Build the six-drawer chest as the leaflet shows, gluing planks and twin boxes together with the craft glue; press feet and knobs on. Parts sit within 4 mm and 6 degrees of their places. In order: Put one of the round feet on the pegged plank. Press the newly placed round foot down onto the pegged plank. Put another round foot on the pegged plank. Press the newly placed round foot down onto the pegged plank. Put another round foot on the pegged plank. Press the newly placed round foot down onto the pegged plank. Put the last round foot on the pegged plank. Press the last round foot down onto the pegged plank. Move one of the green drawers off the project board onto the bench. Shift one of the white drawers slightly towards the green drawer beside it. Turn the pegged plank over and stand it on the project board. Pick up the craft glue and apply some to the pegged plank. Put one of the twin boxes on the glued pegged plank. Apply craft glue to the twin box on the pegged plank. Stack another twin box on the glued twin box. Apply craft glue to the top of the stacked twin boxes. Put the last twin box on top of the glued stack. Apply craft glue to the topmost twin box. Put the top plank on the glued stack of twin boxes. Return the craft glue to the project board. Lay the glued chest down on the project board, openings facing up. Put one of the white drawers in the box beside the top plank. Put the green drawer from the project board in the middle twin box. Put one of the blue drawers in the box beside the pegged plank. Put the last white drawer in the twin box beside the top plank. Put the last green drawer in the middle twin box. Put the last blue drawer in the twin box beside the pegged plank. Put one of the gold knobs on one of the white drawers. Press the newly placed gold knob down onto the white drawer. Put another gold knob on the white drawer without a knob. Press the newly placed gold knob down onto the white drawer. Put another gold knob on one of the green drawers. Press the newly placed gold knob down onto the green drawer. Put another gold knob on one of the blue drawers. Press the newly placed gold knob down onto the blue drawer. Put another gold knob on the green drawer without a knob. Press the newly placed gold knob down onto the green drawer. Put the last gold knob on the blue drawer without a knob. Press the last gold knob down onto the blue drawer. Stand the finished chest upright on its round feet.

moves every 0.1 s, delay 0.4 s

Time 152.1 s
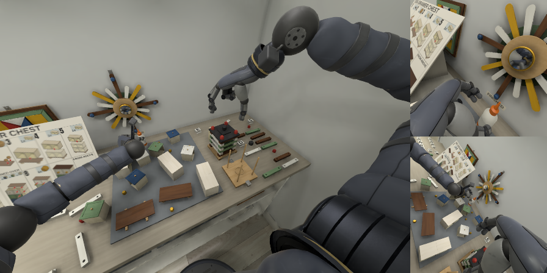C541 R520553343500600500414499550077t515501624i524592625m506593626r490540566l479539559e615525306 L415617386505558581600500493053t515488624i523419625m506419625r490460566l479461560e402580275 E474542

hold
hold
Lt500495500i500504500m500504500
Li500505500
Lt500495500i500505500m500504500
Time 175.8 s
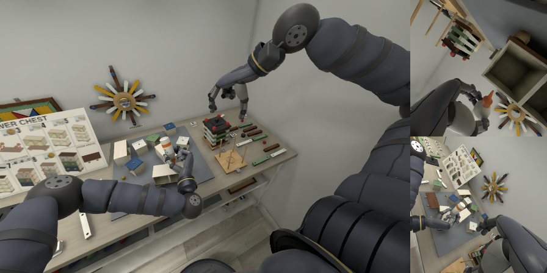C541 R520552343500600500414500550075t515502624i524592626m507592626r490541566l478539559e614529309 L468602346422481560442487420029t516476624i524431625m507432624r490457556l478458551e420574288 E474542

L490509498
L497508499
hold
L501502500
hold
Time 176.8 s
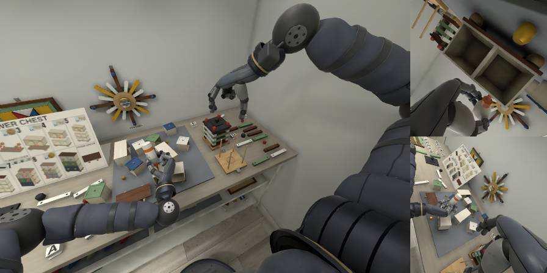C541 R520552343500600500414500550075t515502624i524592626m507592626r490541566l478539559e614529309 L452606343422481560442487420029t516476624i524432625m507432624r490457556l478458551e404584275 E474542

R461537515505478501500 L474473493500492500500
R457540516505476501500 L462476489500489500500e480486489
R456541516505475501500 L453478486500486500500e478485486
R456541516506475502500 L449479484501484500500e477487483
R457542517506475502500 L449480484501484500500e478488481
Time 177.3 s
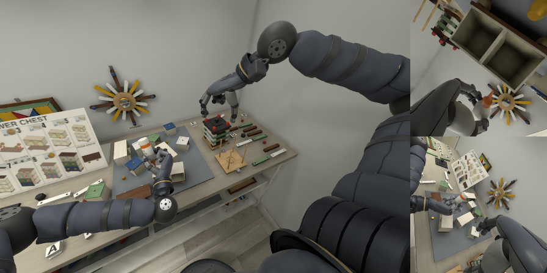C541 R513559346500600504407499536075t515502624i524592626m507592626r490541566l478539559e610528314 L449598342420481557444487418029t515476624i524432625m506431625r490457556l478458551e401581275 E474542

R457542517506475501500 L453481485500485500500e480489481
R457542517506475501500 L457482487500487500500e482488482
R457541516506475502500 L467487490500490500500
R457541516506475502500 L479491494500493501500
R459540516505476501500e445530515 L491495497
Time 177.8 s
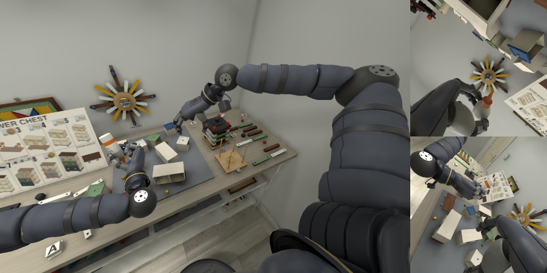C541 R492579355496599511400496495075t515502624i524592626m507592626r490541566l478539559e591530330 L427587335410481538463487408029t515476624i524432625m506431625r490457556l478458551e390574266 E474542

R463536515505478501500 L498498499500499500500
R471527511504483501500
R482518507503489501500
R492507503502495501500
L501499500t502479494i498511497
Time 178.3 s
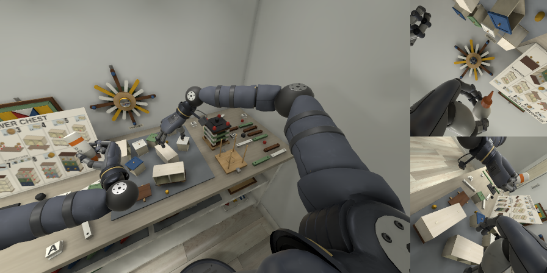C541 R466604365487598517416498446075t515502624i524592626m507592626r490541566l478539559e563545342 L409580329404480521481486403029t515476624i524432625m506431625r490457556l478458551e383569260 E474542

R500499500
hold
R499502501
R498510502
R497519504
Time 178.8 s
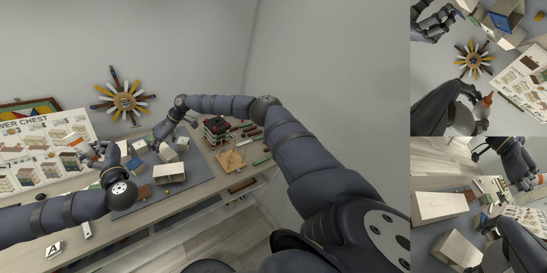C541 R457613368483597518427500432075t515502624i524592626m507592626r490541566l478539559e550553344 L409581329404481521482486403029t515476624i524432625m506431625r490457556l478458551e383570260 E474542

R496523504501499500500
R496522504
R497518503
R498515503e493506499
R499508502
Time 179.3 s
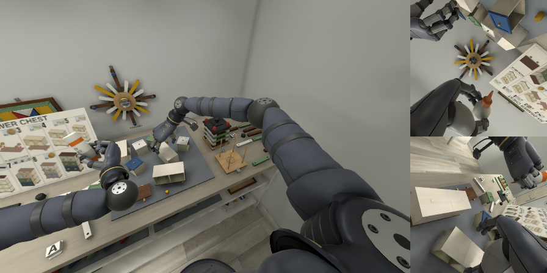C541 R456617370483597518427500432075t515502624i524592626m507592626r490541566l478539559e548555344 L409580330404481521482486403029t515476624i523431625m506431625r490457556l478458551e383570260 E474542

hold
hold
Rt500504500i500496500m500495500
hold
Rt500504500i500496500m500495500
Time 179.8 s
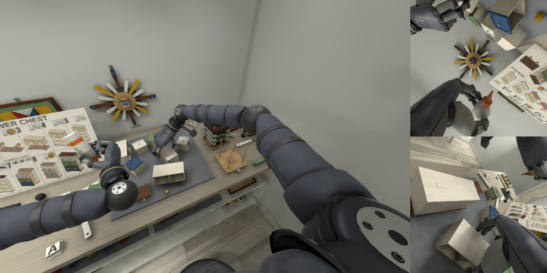C541 R455626371483597519427500431075t515502624i524592626m507592626r490541566l478539559e544560343 L409580330404481521482486403029t515476624i523431625m506431625r490457556l478458551e383570260 E474542

Rt500504500i500496500m500495500
Rt500504500i500496500m500495500
Rt500504500i500496500m500495500
Rt500504500i500495500m500495500
Rt500504500i500495500m500495500
Rt500499500i500495500m500499500
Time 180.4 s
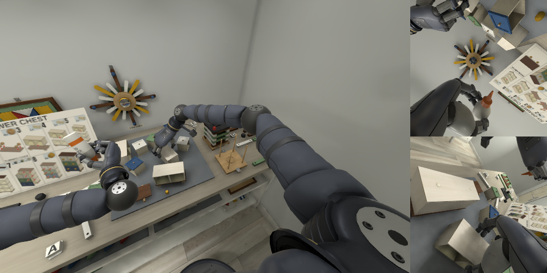C541 R455626371482597519427500431065t515506624i524587626m506586626r490541566l478539559e544560343 L409580330404481521482486403029t515476624i523431625m506431625r490457556l478458551e383570260 E474542

Ri500499500
Rt500507500i499498500m500496499
Rt501515499i499495499m500493498r500500497l501501498
Rt501520498i499492499m500491498l501501497
Rt501518498r500500497
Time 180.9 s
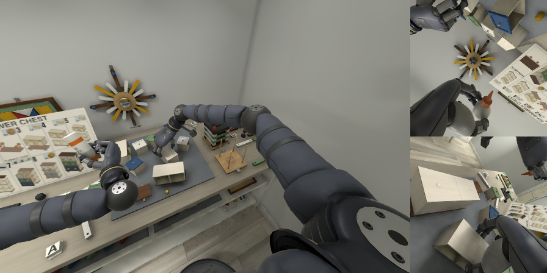C541 R455626371482597519427500431056t515509625i524580626m506580626r490541566l478539559e544560343 L409580330404481521482486403029t515476624i523431625m506431625r490457556l478458551e383570260 E474542

Rt501519498i499491499m499490498r500500497l501501498
Rl501501498
Rr500500497l500500498
Rm500490498l500500498
Ri500491499r500501497l500500498
R500493500500502500500 L495500497
R499481500500504500500r500501497l500501498 L485500492
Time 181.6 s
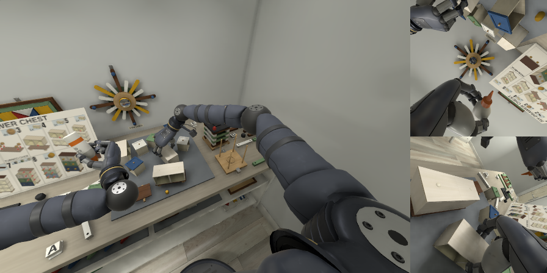C541 R455626371482597519427500431053t515511625i523579625m506579625r490541561l479540555e544560343 L409580330404481521482486403029t515476624i523431625m506431625r490457556l478458551e383570260 E474542

R498473501500509500500 L473499486
R497474501500515500500 L463499482
R497477501500521500500t500519498r500501499l500501499e512473501 L464500482e481490463
R497478501500526500500 L474500487
R498480500500527500500 L486500493
R499484499500525500500
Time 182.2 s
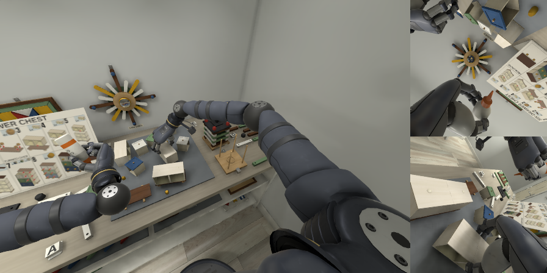C541 R454619372484597520423500437053t515511625i524579625m506579625r490542557l478541551e546556343 L403580326404481521482486403029t515476624i523431625m506431625r490457556l478458551e379569253 E474542

R499486497500525500500e495458492
R498486494500526500500e486449487 L500499500
R499485492500527500500e481447482
R501487491500525500500e483458483
R503489490499524500500e488472486
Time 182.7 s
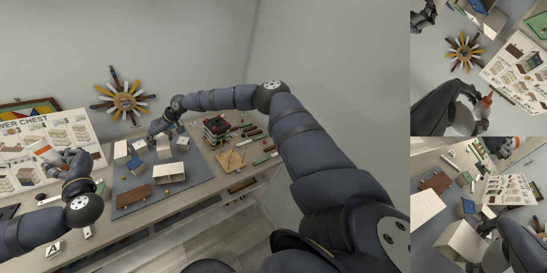C541 R453608372495596526403501476053t515511625i524579625m506579625r490543556l478542551e550540343 L391581321404481521481486403029t515476624i523431625m506431625r490457556l478458551e372566241 E474542

R504490489499525501500e493484491
R504490488500526501500e498495497
R503491487500525500500e499503502
R504492486500525500500e497505503
R506493482500526500500
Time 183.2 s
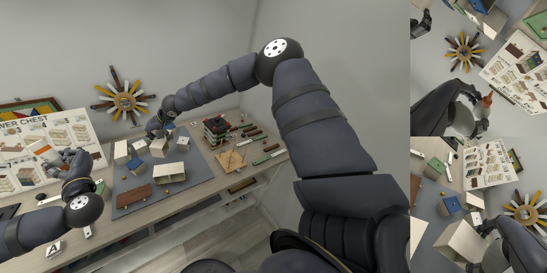C541 R454601369507596525402501522053t514511625i524579625m506579625r490543556l478542551e543517335 L391580321404481521482487403029t515476624i523431625m506431625r490457556l478458551e373566241 E474542

R507494479500527500500
R507495478500526500500
R508495477500526500500
R511497473500528500500e484503497
R512499471500528500500e486513503
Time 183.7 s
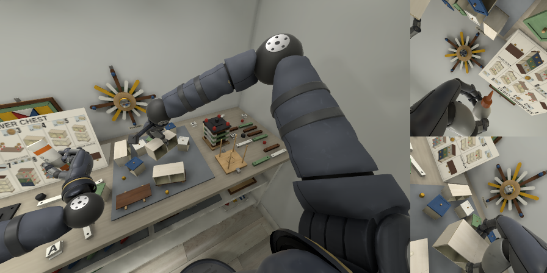C541 R457597360517597520423500564053t514511625i524579625m506579625r490543556l478542551e541516334 L391581321404481521482486403029t515476624i523431625m506431625r490457556l478458551e373566241 E474542

R511504474499525499500e484511501
R509508480499519499500
R505515487499511499500
R502517494e493515505
R501511499500501500500e498512505
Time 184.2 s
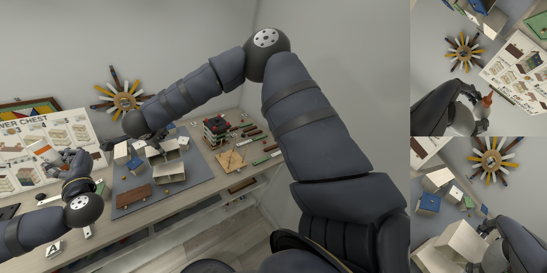C541 R462595347524597510464499593053t514511625i524579625m506579625r490543556l478542551e533515332 L391580321404481521482486403029t515476624i523431625m506431625r490457556l478458551e373566241 E474542

hold
Rt502519497
hold
hold
R500504501499500500500
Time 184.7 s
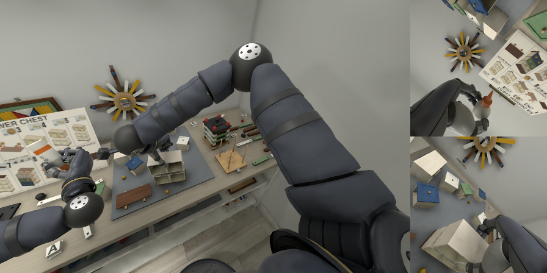C541 R465601340526597504483500598053t514511625i524579625m506579625r490543556l478542551e528520333 L391580321404481521482486403029t515476624i523431625m506431625r490457556l478458551e373566241 E474542

R500508501
R500509501
R500508500
R500505499
Rt501514499i499494500m500493499
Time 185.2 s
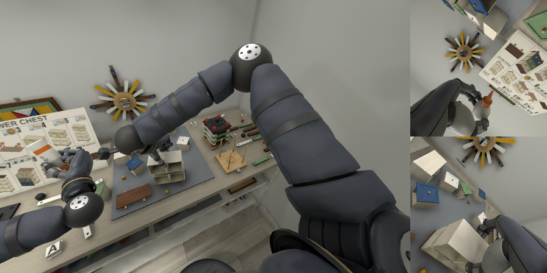C541 R465602341526597504483501598053t515511624i524579625m506579625r490543556l478542551e528520333 L391580321404481521482487403029t515476624i523431625m506431625r490457556l478458551e373566241 E474542

Rt500505500i500498500m500498500
Rt500499500i500501500m500501500
Rt500498500i500502500m500502500
Rt500497500i500503500m500503500
Rt500496500i500504500m500504500
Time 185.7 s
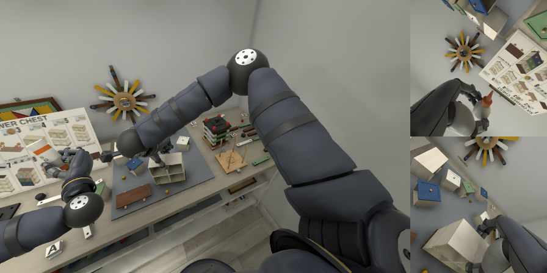C541 R464605341526597504483501598054t515510624i524580626m506579626r490543556l478542551e527522334 L391580321404481521482486403029t515476624i523431625m506431625r490457556l478458551e373566241 E474542

Rt500492500i500510500m500511500r500500503l500498504
Rt500494500r500499504l500499503
Rr500498507l501498505
Rr500499504l501499502
Rr500501503l500500502
Rr500500502l500500502
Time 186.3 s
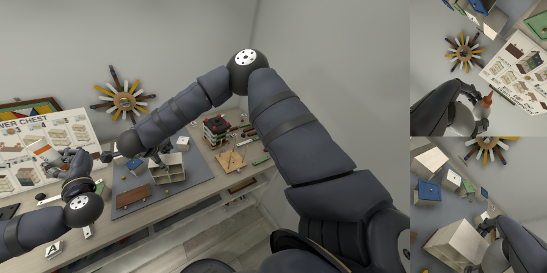C541 R464605341526597503483501598070t515503624i524588626m506588626r490542558l478541552e527522334 L391580321404481521482486403029t515476624i523431625m506431625r490457556l478458551e373566241 E474542

hold
hold
R499490500r500500502l500500502
R497479500r500500502 L502500500
R499472500499499500500r500499501 L512500503501502499500
R504468499499497501500l501500501 L525499506503505499500
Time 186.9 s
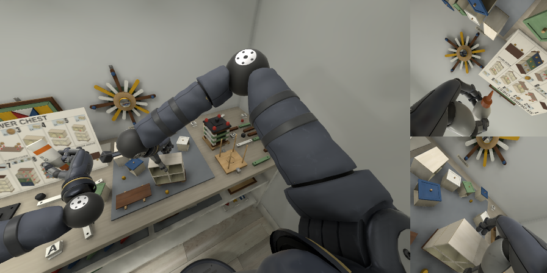C541 R464605341526597503483501598076t515501624i524591626m506592626r490541564l478540557e527522334 L391580321404481521482486403029t515476624i523431625m506431625r490457556l478458551e373566241 E474542

R521465501498491502500e539479500 L539499511504508499500e512507525
R538463502497484504500e565479502 L550499514505510498500e517508533
R549463503497480506500e584487500 L557499515506511498500e521510536
R553464503496479506500 L559499515506511498500e524513536
R553464503496478505500 L557499516506511497500e527513535
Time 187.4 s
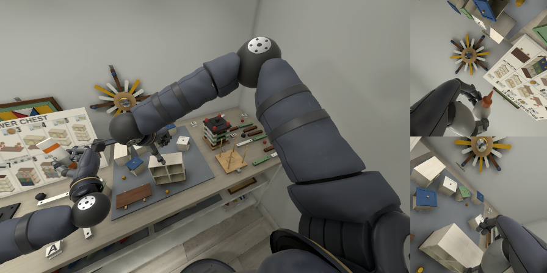C541 R465592341525597503479502598076t515501624i524591626m506592626r490540566l479539559e531517333 L398580323405481525477489403029t515476624i523431625m506431625r490457556l478458551e375567244 E474542

R551464502496478505500 L554500516506511497500e529509534
R551464503496478506500 L554500515506511497500
R552465503496478506500 L556500515506512498500
R551466504496479505500 L556499515506512498500e533509526
R546469504496481504500 L555500515506511498500e534514522
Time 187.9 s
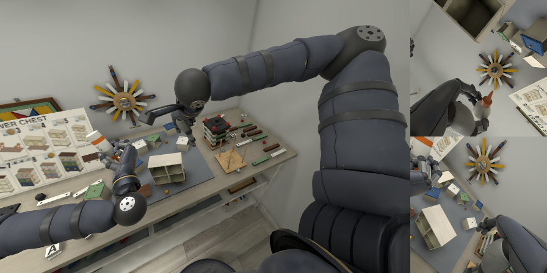C541 R488575342514599505447504585076t515501624i524591626m506592626r490540566l479539559e574513330 L425580331410482540459500409029t515476624i523431625m506431625r490457556l478458551e386573262 E474542

R534476502497485503500 L550502514505511497500e532528511
R521485501498490502500 L543505512504510497500e528532504
R509492501499495501500 L526511508503506499500
L512516504502503500500
L503512501
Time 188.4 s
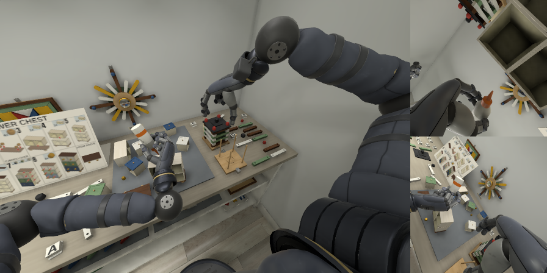C541 R516555343501600501417501556076t515501624i524591626m506592626r490540566l479539559e609530315 L458580340420481557440513421029t515476624i523431625m506431625r490457556l478458551e403579277 E474542

hold
hold
hold
L499506500
L499512500
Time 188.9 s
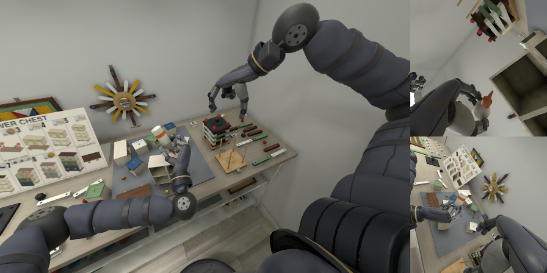C541 R520552343500600500413500550076t515501624i524591626m506592626r490540566l479539559e613533312 L469586343425480563434517427029t515476624i523431625m506431625r490457556l478458551e413589278 E474542

L499513500
L499509500t500479494
hold
L500501499
hold
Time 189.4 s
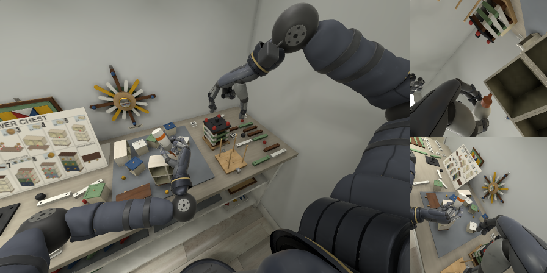C541 R520552343500600499413500550076t515501624i524591626m506592626r490540566l479539559e613533312 L469589344425480563434517427029t515476624i523431625m506431625r490457556l478458551e413591277 E474542

L500498500
L498492500
L494487499
L482489496e482490494
R500500499 L471495494e473489488
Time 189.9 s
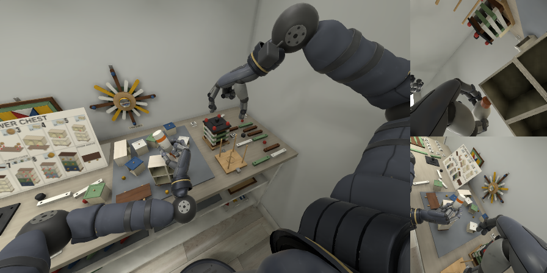C541 R520552343500600500413500550076t515501624i524591626m506592626r490540566l479539559e613533312 L469591343425480563434517427029t514476624i523432625m506431625r490457556l478458551e413592277 E474542

L466499493e470491483
L466500494t502479494e471492481
L473504495e478495483
L481508496e485498487
L491509498
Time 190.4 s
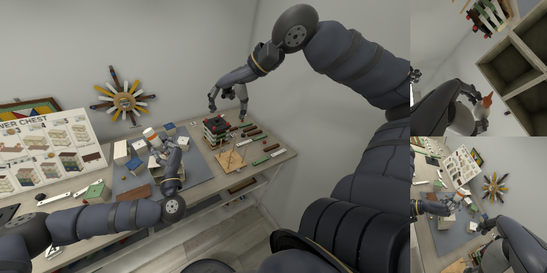C541 R520552343500600500413500550076t515501624i524591626m506592626r490540566l479539559e613533312 L460587342425480563434517427029t514476624i523432625m506431625r490457556l478458551e406588274 E474542

L497508500
L500505500
hold
hold
hold
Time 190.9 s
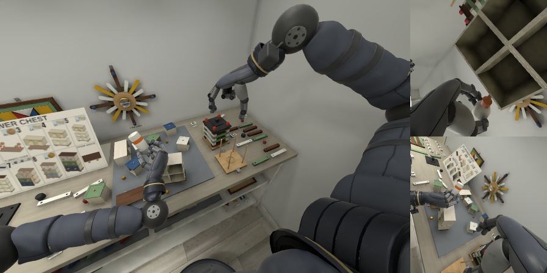C541 R520552343500600499413500550076t515501624i524591626m506592626r490540566l479539559e613533312 L449590340425480563434517427029t514476624i523432625m506431625r490457556l478458551e396586267 E474542

hold
L500490500
L500480500
L500478500
L500482500
L500490500
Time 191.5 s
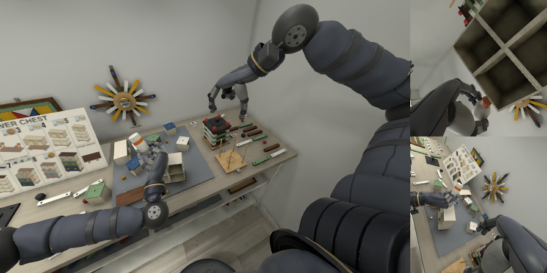C541 R520552343500600500413500550076t515501624i524591626m506592626r490540566l479539559e613533312 L449591340425480563434517427029t514476624i523432625m506431625r490457556l478458551e396587266 E474542

hold
hold
L500499499 B500500505
B500500518
L499500499 B500500537
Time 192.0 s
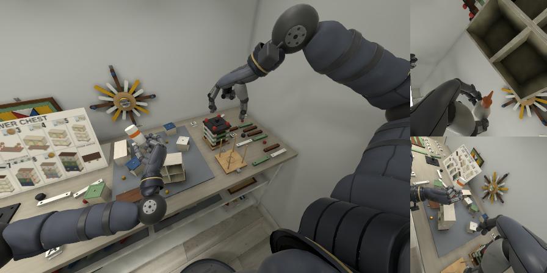C541 R520552343500600500413500550076t515501624i524591626m506592626r490540566l479539559e613533312 L449582340425480563434517427029t514476624i523432625m506431625r490457556l478458551e395584267 E474542

R497500500 L497500500 B500500552
Lt503479494 B500500560
L498500499 B500500560
B500500551
B500500536
L502499500 B500500517
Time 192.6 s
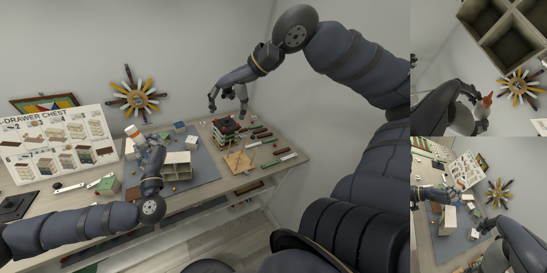C541 R520552343500600500413500550076t515501624i524591626m506592626r490540566l479539559e613533312 L449582340425480563434517427029t514476624i523432625m506431625r490457556l478458551e394584267 E474542

R503499500
L502499501
hold
hold
R499500499
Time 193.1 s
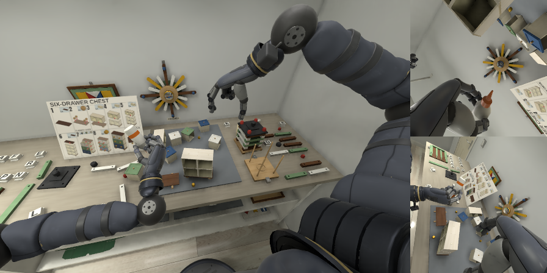C541 R520552343500600499413500550076t515501624i524591626m506592626r490540566l479539559e614533313 L449582340425480563434517427029t516476624i523432625m506432625r490457556l478458551e395584267 E474542

hold
hold
R491507505502498500500 L488499498
R480515511504495499500 L473498496
R468523516505493499500 L458497495e471487471
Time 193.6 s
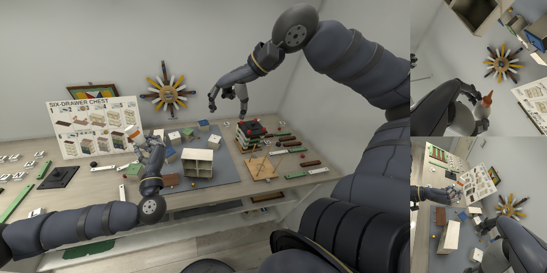C541 R520552343500600500413500550076t515501624i524591626m506592626r490540566l479539559e613533312 L449582340425480563434517427029t516476624i523432625m506432625r490457556l478458551e395584267 E474542

R460528520507491499500 L452497494e469483466
R457531523508490499500 L461497495t501479494e476485471
R457533524509490499500 L475498497e485490480
R458534525509490499500 L489498499
R458534525508489499500
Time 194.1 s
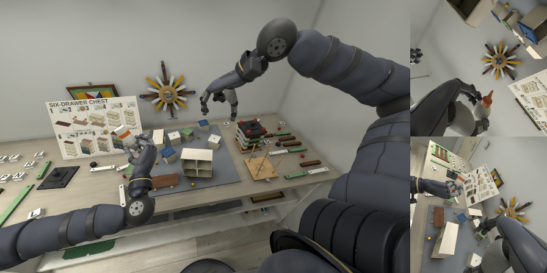C541 R515556346501600503411499546076t515501624i524591626m506592626r490540566l479539559e608532317 L442581339425480563434517427029t516476624i523432625m506432625r490457556l478458551e387581260 E474542

R457533524509489500500e461504522
R456533524509490500500e460505520
R456532524509490499500e457508519
R457533524509490499500e456512517 L500500499
R457533525509490499500e457515514
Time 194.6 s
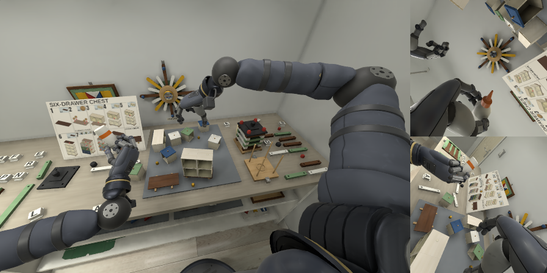C541 R490575361502598519404497526076t515501624i524591626m506592626r490540566l479539559e591530330 L427580338425480563434517427029t515476624i523432625m506432625r490457556l478458551e379576251 E474542

R457533525509489499500e455519512
R457533525509489500500e456522509
R457533524509490500500
R459531523508490499500
R463528522508491499500
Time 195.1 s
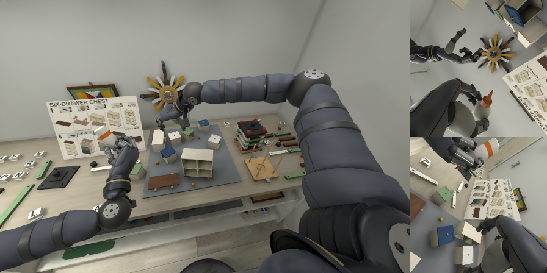C541 R467593375499594534400497507076t515501624i524591626m506592626r490540566l479539559e568535340 L427580338425480563434517427029t515476624i523432625m506432625r490457556l478458551e380576251 E474542

R472521517506493500500
R482513511504496500500 Lt500479494
R492506505
R498501501501499501500
hold
